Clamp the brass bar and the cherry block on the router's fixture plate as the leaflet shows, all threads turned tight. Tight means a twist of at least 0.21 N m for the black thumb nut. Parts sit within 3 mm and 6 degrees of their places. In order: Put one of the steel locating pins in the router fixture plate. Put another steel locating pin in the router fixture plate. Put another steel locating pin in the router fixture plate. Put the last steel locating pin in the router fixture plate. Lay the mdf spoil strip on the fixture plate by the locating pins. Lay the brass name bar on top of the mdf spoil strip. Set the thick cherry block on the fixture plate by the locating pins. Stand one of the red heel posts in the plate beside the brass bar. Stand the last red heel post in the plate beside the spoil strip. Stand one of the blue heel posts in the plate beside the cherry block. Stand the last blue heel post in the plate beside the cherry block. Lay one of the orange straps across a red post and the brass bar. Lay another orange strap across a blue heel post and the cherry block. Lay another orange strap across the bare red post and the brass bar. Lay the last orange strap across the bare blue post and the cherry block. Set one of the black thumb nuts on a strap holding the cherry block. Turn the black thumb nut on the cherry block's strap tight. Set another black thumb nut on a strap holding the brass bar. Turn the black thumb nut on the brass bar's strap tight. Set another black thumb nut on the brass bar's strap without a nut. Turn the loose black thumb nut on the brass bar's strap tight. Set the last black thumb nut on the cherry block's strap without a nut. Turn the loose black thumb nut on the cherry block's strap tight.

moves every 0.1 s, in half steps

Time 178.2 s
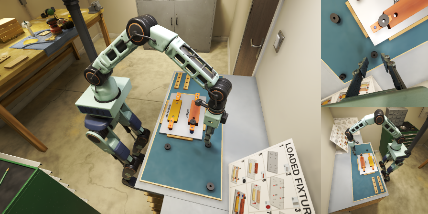C546 R544672365499600500544500590047e479559407

R506558491500476498500
R502532498498494498500
R498512500498498498500
hold
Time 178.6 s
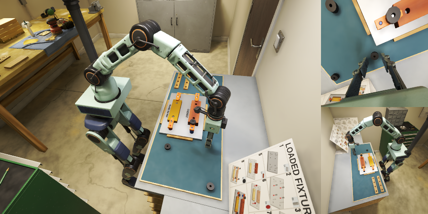C546 R544678365500600499539501592047e481563405

R500498500
hold
hold
hold
R500514500500502500500
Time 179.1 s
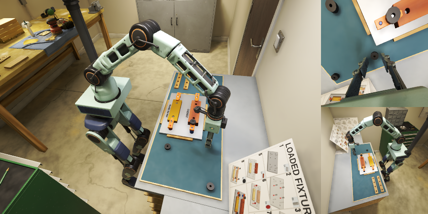C546 R544678365500600499539501592047e481563405

R500530500500504500500
R500538500500504500500
R498534500500502500475
R498520500
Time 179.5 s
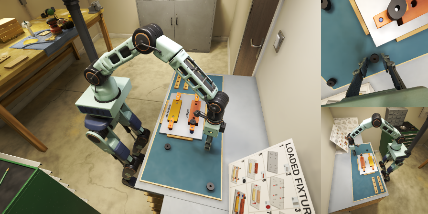C546 R544685365500600499541501591041e483566404

hold
hold
hold
hold
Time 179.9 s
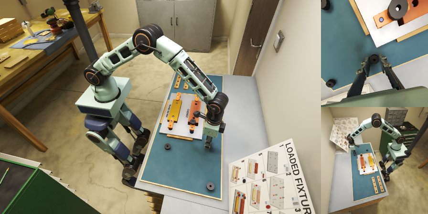C546 R544685365500600499541501591030e483567404

hold
hold
R502484500
R500464500500498500500
R499438504500488500500
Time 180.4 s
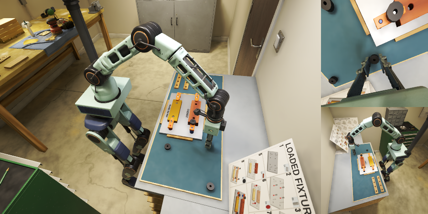C546 R544680365500600499539501592030e482565405

R496418513500472500500
R485418539500442502500
R473434568500412502500
R467464589500398502500e452444529
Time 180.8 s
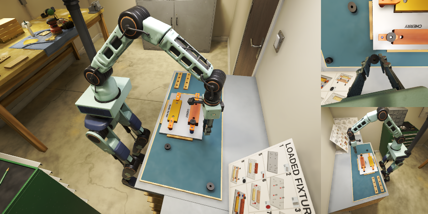C546 R540664375501600499489501599030e473553408

R463488598502396502500e459454530
R461500602502398502500e462462525
R459500603500398502500e461466521
R459500603500398500500
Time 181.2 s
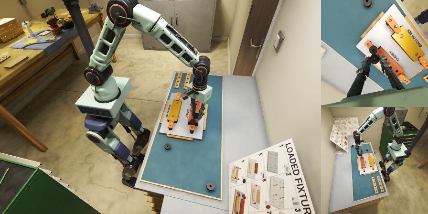C546 R532664398501600499422501562030e464544414

R462500604500396502500
R461500602500398502500
R461500602502398502500
R459500603502398502500
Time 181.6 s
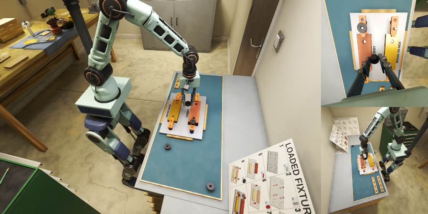C546 R523664421501600498401500489030e457538418

R460500605502396502500
R460502605500396500500
R461508598500402500500
R471522576502422502500
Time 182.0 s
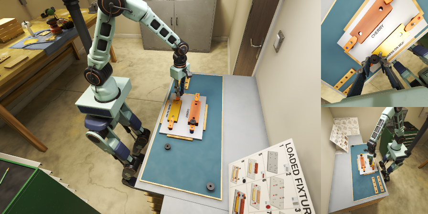C546 R515666443501600498435499424030e454536422

R480534550502446502500
R490526524502472502500
hold
R500500500
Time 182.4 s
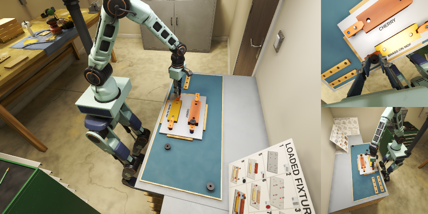C546 R513670447501600499450499413030e457538422

R500500500500500500500
hold
hold
hold
R500502500
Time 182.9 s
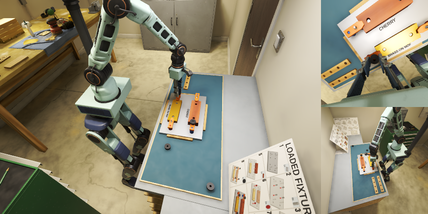C546 R513670447501600499451499413030e457538422

R500506500
R500510500
R500512500
R500512500
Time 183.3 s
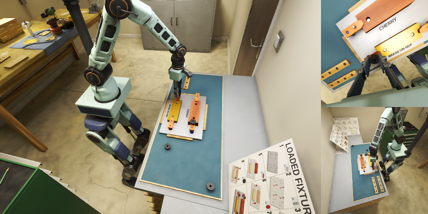C546 R513672448500600499451499413030e459539422

R500512500
R500510500
hold
hold
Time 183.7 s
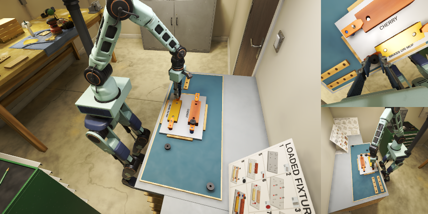C546 R513674448500600499451500413030e460539422

R500502500500502498505
R500502500498512498500
R500502500498552500500
R502502498498594500500
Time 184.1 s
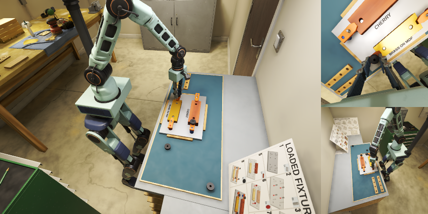C546 R513674448501600499429500429030e460539424

R502502498498614500500
R502502498498618502500
R502502498498618502500
R502502498498618502500
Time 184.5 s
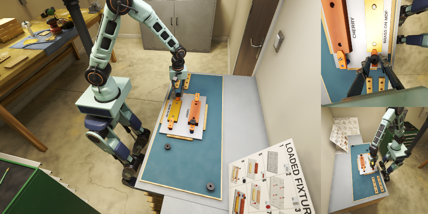C546 R513674448500600499401500510030e459538430

R502502498498618502500
R501502496498618502500
R501502496498620502500
R501502496498618502500
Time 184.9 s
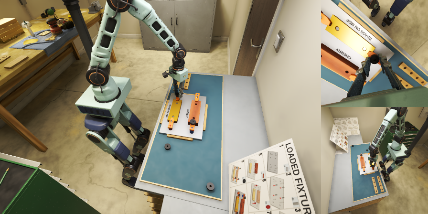C546 R513674448499600500445499583030e458538436

R501502496498618502500
R501502496498618500500
R501502496498620500500
R501502494498620500500
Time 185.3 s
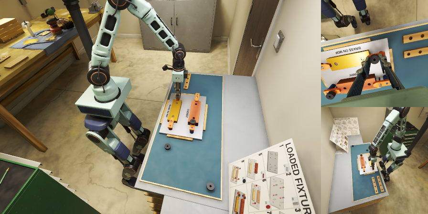C546 R513674448499600501529499596030e457538442

R501502494498620500500
R501502494498620500500e495504540
R501502494498620500500
R501502494498620500500
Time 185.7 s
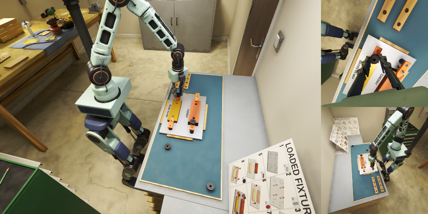C546 R513674448501600502593499537030e455538449

R501502494498618500500
R501502494498618502500
R501502494498616502500
R503500493498612500500
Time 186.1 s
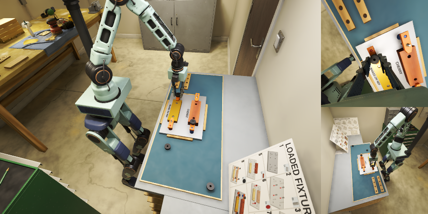C546 R513674448501600502588500452030e454539456

R503500493496568501500
R503500493498528500500
R503500493498506500500
hold
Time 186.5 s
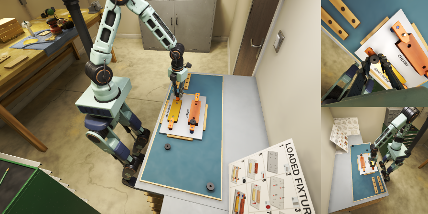C546 R513674448501600501576500435030e454540460

R500500500500500500500
hold
hold
hold
R501500496500498500510
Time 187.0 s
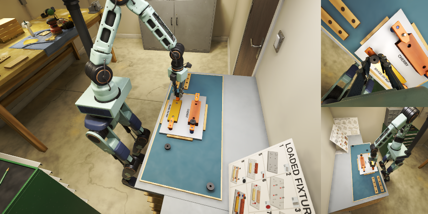C546 R513674448501600501576500435030e453540460

R503500493498488500500
R503500493498450500500
R500500500500410500500
R500500502502390500500
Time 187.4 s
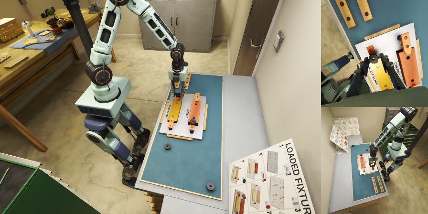C546 R513674447501600501597500477040e454540456

R500500502502386500500
R500500500500384500500
R500500500500382500500
R500500502500382502500
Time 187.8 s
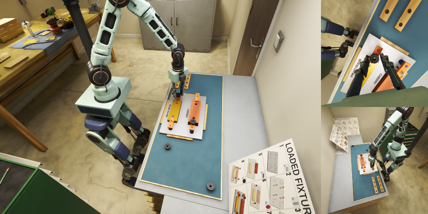C546 R513674447500600501580499560040e456538449

R500502500500382502500
R498502500502382500500
R498500500502384500500
R500498500500382500500
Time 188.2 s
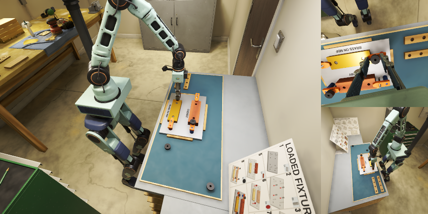C546 R513674447499600500503500600040e457538442

R500500502500382500500
R500500502502384502500e504500479
R500500500502382502500
R500500500500384500500
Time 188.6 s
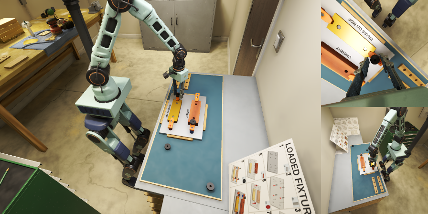C546 R513674447499600499424499565040e459538437

R500500500500382500500
R500500500502382500500
R500500500502380500500
R500500500502386500500
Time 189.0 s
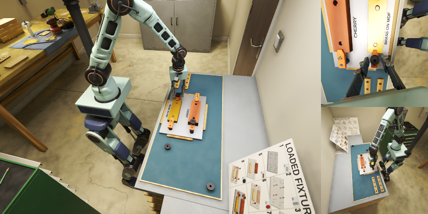C546 R513674447500600498402499482040e459538430

R498500502502384500500
R500500500502384500500
R500500500502384498500
R500500502502382498500
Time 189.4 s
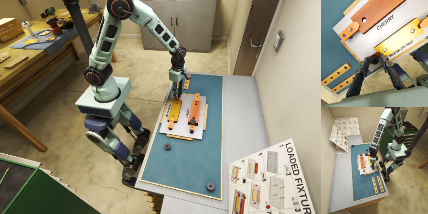C546 R513674447501600499452500412040e460539423

R498500502502384500500e505506469
R500500500500384500500
R500500500500390498486
R500500500502434500500
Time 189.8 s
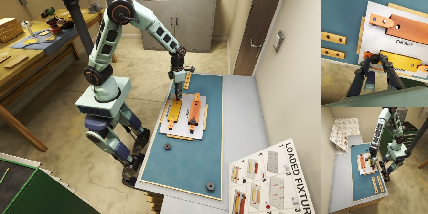C546 R513674447502600500531499405032e461541416

R500500500502488500500
R502500500500548500500
R502500500498596500500
R502500500498616502495
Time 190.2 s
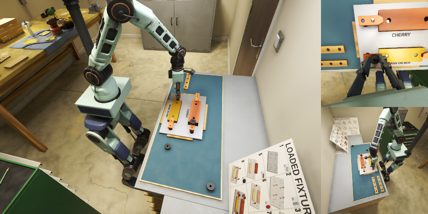C546 R513674447501600499488500401030e461540418

R502500498498618500500
R502502498498618500500
R502502498498618500500
R502502498498618502500
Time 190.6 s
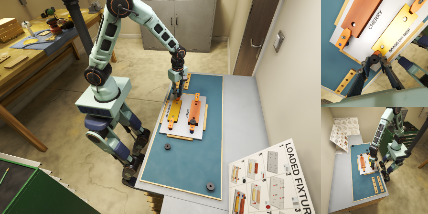C546 R513674448501600499415500447030e460539425

R502502498498618502500
R501502496496618503500
R501502496496616503500
R499502496498620502500
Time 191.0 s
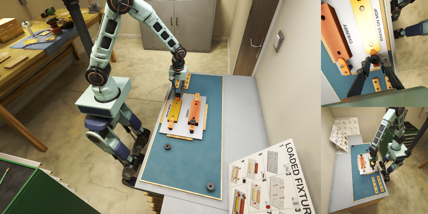C546 R513674448500600499405500532030e459538432

R499502496498618502500
R499502496498618502500
R499502496498618502500
R499502496498618502500
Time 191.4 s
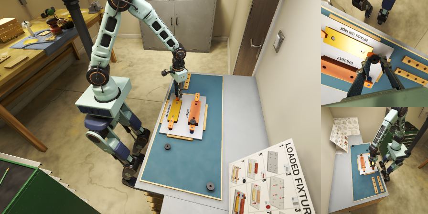C546 R513674448499600500465499594030e458538438

R499502496498616502500
R499502496498618500500
R499502496498618500500
R499502496498616500500
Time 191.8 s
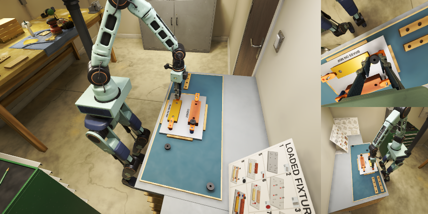C546 R513674448499600502551499586030e457538444

R501502496498618500500
R501502496498618500500
R501502496498620500500
R501502496498616500500
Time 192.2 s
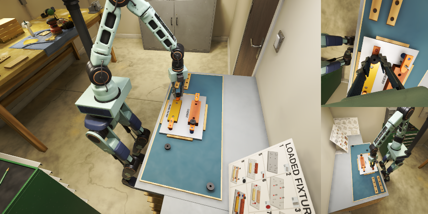C546 R513674448501600502599499515030e456538450

R501500496498618500500
R503500495498618500500e494512546
R503500495498610500500
R503500495498568500500
